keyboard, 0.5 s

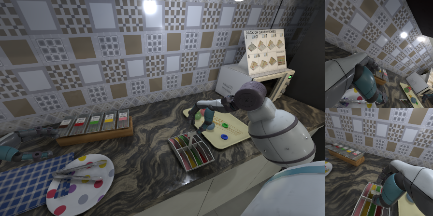R 152 413 450, -36 92 -15, -38 0 92, 44, tips 22 26 153, 30 90 154, 6 90 154. L -401 367 311, 88 30 37, 39 0 -92, 81, tips 21 -7 153, 30 -109 155, 6 -109 154. Base. Head -34 35. Camera 596, 0 57 82, 100 0 0

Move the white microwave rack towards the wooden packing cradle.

R> a7 f36 s1
